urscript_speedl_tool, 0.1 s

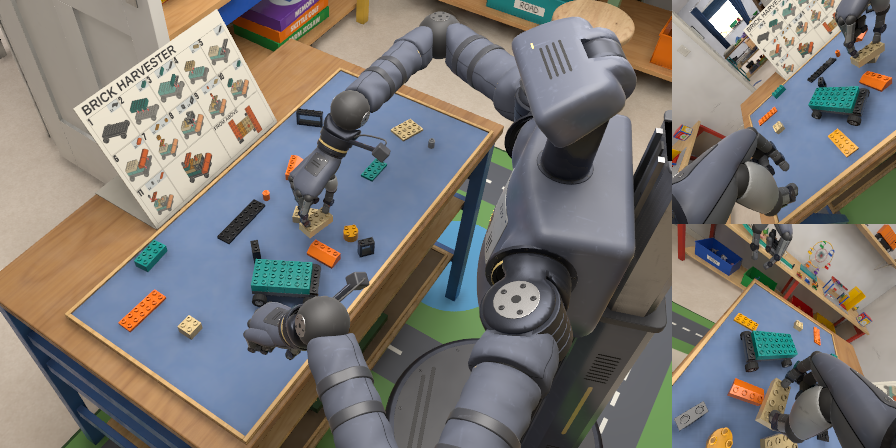R -39 1016 895, 1 100 0, -73 1 -69, 19, tips 15 26 124, 15 76 125, 6 44 66, -10 42 58, -22 41 53. L -91 979 572, 0 100 0, 77 0 -64, 9, tips 15 -30 124, 15 -64 126, 7 -44 74, -10 -41 66, -21 -39 59. Base. Camera 1859, 0 76 65, 100 0 0

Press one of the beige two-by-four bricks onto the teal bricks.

speedl(in_tool([0.098, 0.254, -0.042, -0.01, 0.00, 1.39]), a=5) # right
rq_move(244) # right
set_thumb([0.000, 0.010, -0.005]) # right
set_index([0.000, -0.010, -0.004]) # right
set_middle([0.000, 0.000, 0.000]) # right
set_ring([-0.009, 0.005, -0.013]) # right
set_little([0.000, 0.000, 0.000]) # right
speedl(in_tool([0.000, 0.000, 0.000, 0.00, 0.00, 0.00]), a=5) # left
rq_move(232) # left
set_thumb([0.000, 0.000, 0.000]) # left
set_index([0.000, 0.000, 0.000]) # left
set_middle([0.000, 0.000, 0.000]) # left
set_ring([0.000, 0.000, 0.000]) # left
set_little([0.000, 0.000, 0.000]) # left
set_base([0.000, 0.000, 0.00])
